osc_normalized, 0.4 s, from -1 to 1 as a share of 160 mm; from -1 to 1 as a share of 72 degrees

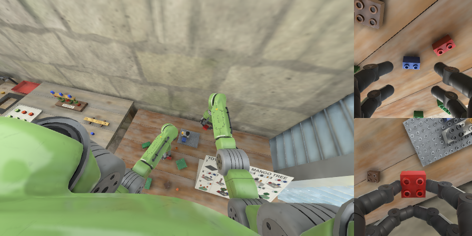R 541 -89 166, -1 -2 -100, 44 90 -2, 25, tips 18 -20 146, 18 21 146, -18 5 141, -18 -5 141. L 300 182 67, -25 21 -95, -64 -77 0, 54, tips 19 35 147, 18 -34 146, -18 -35 146, -18 34 146. Base. Camera 99 18 895, 52 13 -85, 25 -97 0

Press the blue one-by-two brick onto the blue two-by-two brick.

[0.035, 0.303, -0.557, -0.001, 0.008, 0.274, 0.84, 0.000, 0.000, 0.000, 0.000, 0.000, 0.000, 0.000, 0.000, 0.000, 0.000, 0.000, 0.000, -0.107, 0.109, -0.100, 0.005, 0.006, -0.055, 0.14, 0.000, 0.000, 0.000, 0.000, 0.000, 0.000, 0.000, 0.000, 0.000, 0.000, 0.000, 0.000, 0.000, 0.000, 0.000]
